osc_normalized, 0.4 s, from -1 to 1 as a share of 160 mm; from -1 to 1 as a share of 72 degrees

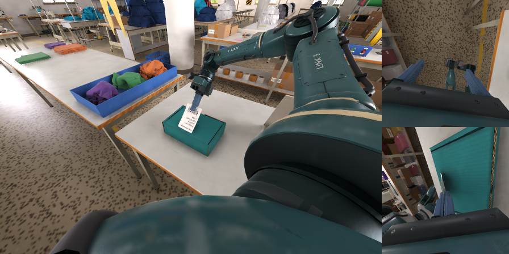R 455 -318 951, -22 60 -77, 27 -72 -64, 0. L 421 291 1108, 0 0 -100, 0 -100 0, 100. Base. Head -35 45. Camera 95 -47 1287, 58 -41 -71, -58 -82 0

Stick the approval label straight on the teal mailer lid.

[0.036, -0.098, -0.153, 0.000, 0.000, 0.000, 1.00, 0.000, 0.000, 0.000, 0.000, 0.000, 0.000, -0.81, 0.000, 0.000, 0.000, 0.000, 0.000]
